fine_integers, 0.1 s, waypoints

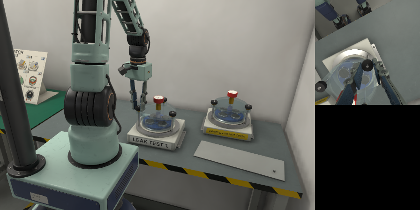R 407 12 1006, 0 0 -100, 20 98 0, 28. Base. Camera -475 -323 1437, 87 25 -41, 29 -96 3
40650,1240,100636,3141,31239,-15,2819,0,0,0

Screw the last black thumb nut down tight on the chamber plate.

40651,1245,100646,5313,30944,-20,1795,-42,-39,2
